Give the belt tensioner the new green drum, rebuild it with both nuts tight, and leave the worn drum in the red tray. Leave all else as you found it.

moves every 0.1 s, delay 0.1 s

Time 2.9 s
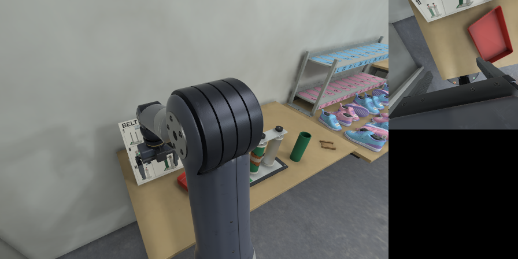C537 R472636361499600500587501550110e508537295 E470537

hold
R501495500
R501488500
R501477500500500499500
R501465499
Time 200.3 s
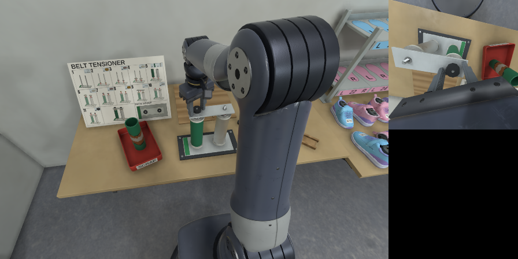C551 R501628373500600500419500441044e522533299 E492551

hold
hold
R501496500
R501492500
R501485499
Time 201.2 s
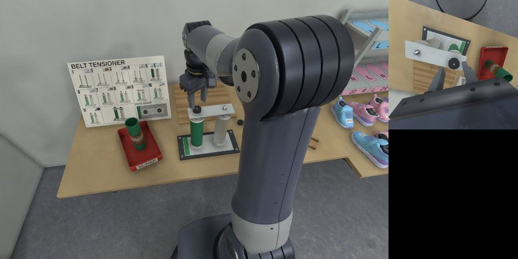C551 R503614374500600501433500426044e524531295 E492551

R531472517499454500500
R537487521499450500500
R539500522500447500500
R538510523500445500500
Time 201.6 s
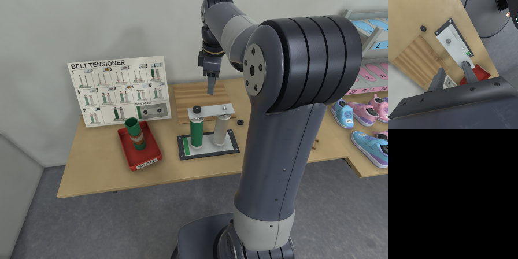C551 R519605382500600500501500400044e530530298 E492551

R536516521500444500500
R533520519500444500500
R530522517500445500500
R527524516500446500500
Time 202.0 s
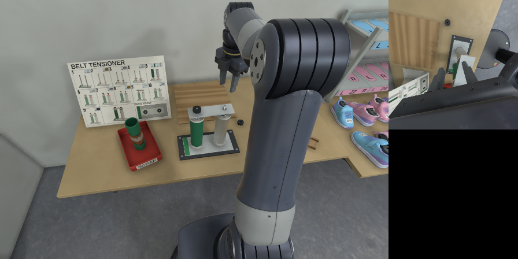C551 R532616391499600500574500433044e532537308 E492551

R525526515500445500500
R524528514500445500500
R523529513500445500500
R522532512500444500500
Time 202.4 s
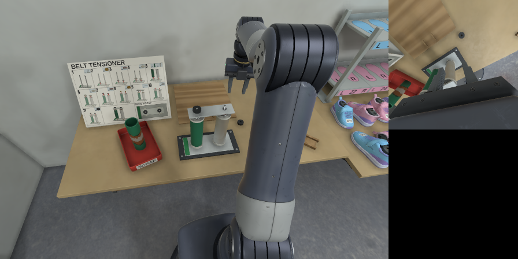C551 R543628398499600500600501508044e536542317 E492551

R520533511500445500500
R518535510500445500500
R517537510500445500500
R515539509500446500500
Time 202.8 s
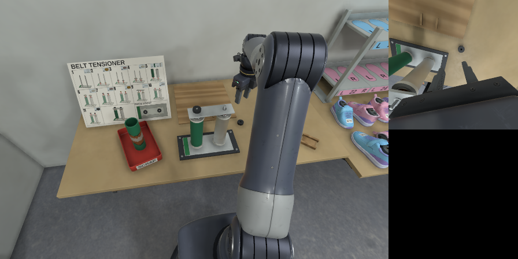C551 R551643402500600499562501578044e540549326 E492551

R514542508500445500500
R511545506501446500500
R509548505501447500500
R507544503500455500500
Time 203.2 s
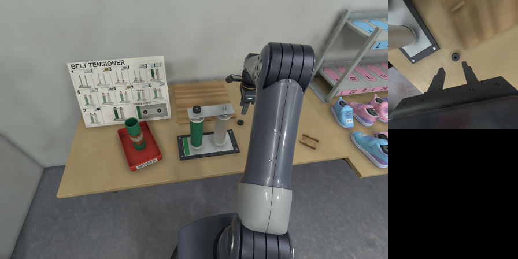C550 R557660410500600500483500599044e548556339 E492551

R505540502500462500500
R502529500500474500500
R500518499500485500500
R500508499501493500500
